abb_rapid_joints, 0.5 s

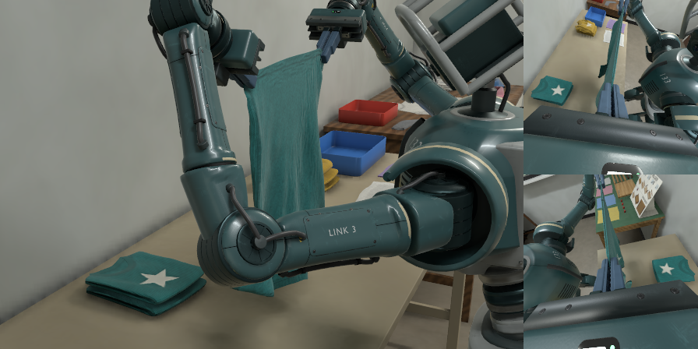R joints 105 51 -53 104 -43 78 -16, 344 -91 515, -1 84 -54, 100 0 0, 3. L joints 88 56 -27 95 137 -101 -22, 349 226 515, -1 -85 -53, -100 1 0, 3. Torso joints 356. Base. Camera -92 1110 676, 40 -86 -30, -90 -43 0
T_ROB_R: MoveAbsJ [105.1,50.8,-53.3,104.4,-43.0,77.9,-16.4], vmax, fine, tool0;
T_ROB_R: g_MoveTo 3.2;
T_ROB_L: MoveAbsJ [87.9,56.4,-27.1,94.7,137.0,-101.4,-22.1], vmax, fine, tool0;
T_ROB_L: g_MoveTo 2.5;
Set_torso [356.2];
Set_base [0.0,0.0,0.0];

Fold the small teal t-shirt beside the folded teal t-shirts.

T_ROB_R: MoveAbsJ [105.1,50.8,-53.2,104.4,-43.1,77.8,-16.4], vmax, fine, tool0;
T_ROB_R: g_MoveTo 1.2;
T_ROB_L: MoveAbsJ [87.9,56.3,-27.1,94.7,137.0,-101.5,-21.9], vmax, fine, tool0;
T_ROB_L: g_MoveTo 1.7;
Set_base [0.0,-0.1,0.0];
